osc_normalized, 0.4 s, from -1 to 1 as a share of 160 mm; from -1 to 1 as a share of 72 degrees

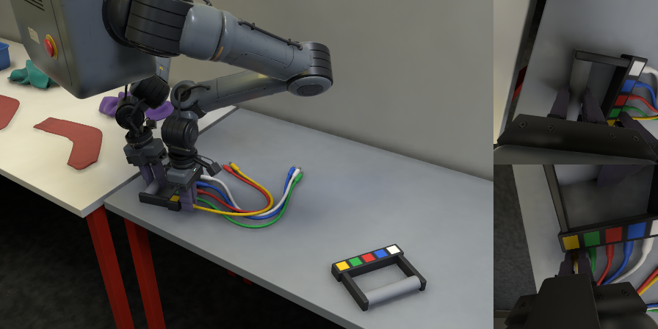R 123 -119 820, 0 0 -100, 86 50 0, 13. L 112 21 819, 10 -18 -98, 50 -84 20, 27. Base. Camera -376 -987 1589, 52 65 -55, 77 -64 -4

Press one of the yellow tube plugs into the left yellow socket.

[-0.077, 0.078, -0.007, 0.012, 0.005, -0.023, 1.00, 0.000, 0.000, 0.000, 0.000, 0.000, 0.000, 1.00, 0.000, 0.000, 0.000]
